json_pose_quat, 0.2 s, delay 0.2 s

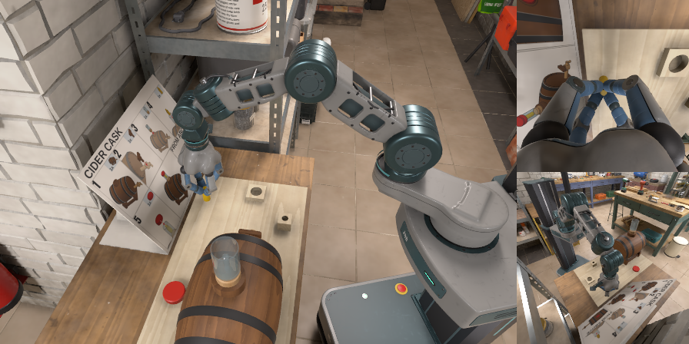R 622 -301 63, 0 0 -100, -40 92 0, 7, tips 0 -12 157, 14 0 157, 0 14 158, -13 0 157. Base. Camera 598 399 812, -13 -69 -71, -98 19 -1
{"arm": {"position": [0.622, -0.301, 0.063], "rotation": [0.001, -0.206, 0.979, 0.001], "gripper": 0.007, "thumb": [0.000, -0.012, 0.157], "index": [0.014, 0.000, 0.157], "middle": [0.000, 0.014, 0.158], "ring": [-0.013, 0.000, 0.157]}, "base": [0.000, 0.000, 0.000]}

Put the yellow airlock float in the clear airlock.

{"arm": {"position": [0.622, -0.301, 0.071], "gripper": 0.000, "thumb": [0.000, 0.001, 0.151], "index": [-0.004, 0.000, 0.147], "middle": [0.000, -0.005, 0.147], "ring": [0.004, 0.000, 0.148]}}
